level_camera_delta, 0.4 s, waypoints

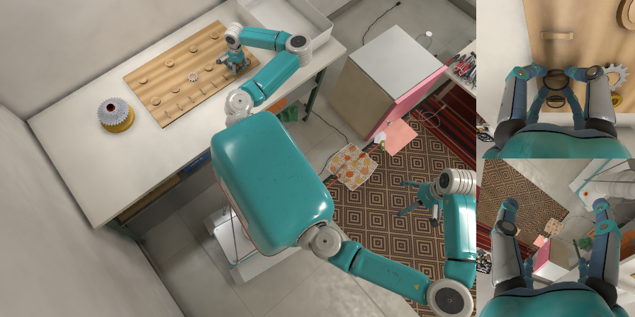R 552 1050 268, 0 100 0, -49 0 87, 126, tips 0 -73 123, 72 0 123, 0 72 123, -72 0 123. L -32 1294 977, 0 100 0, -99 0 11, 38, tips 0 27 123, 26 0 123, 0 -25 123, -26 0 123. Base. Camera 1332, -1 93 37, 100 1 0

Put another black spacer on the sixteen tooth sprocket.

R500500500r500500500 L448467475500497500485t500499500i498500499m500503499r503500499 B500500500
